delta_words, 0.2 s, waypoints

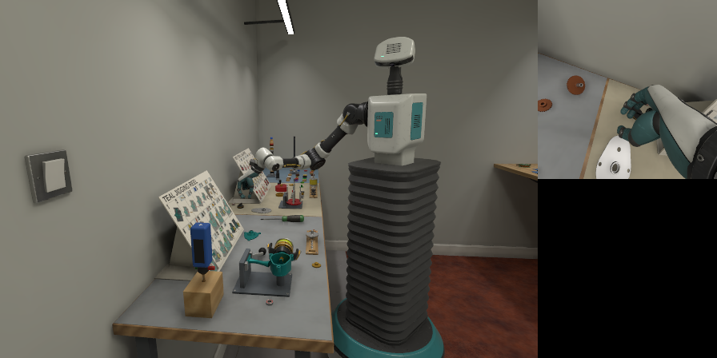R -124 413 1520, 2 99 -15, -92 8 39, 21, tips 15 28 124, 23 65 126, 6 65 125, -10 40 66, -21 39 60. Base. Camera 1300, 0 21 98, 100 2 0

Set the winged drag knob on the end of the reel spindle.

R left 1 near 2 tipaway 0 open 1t500500500i500500500m500500500r500500500l501500499 B488499470
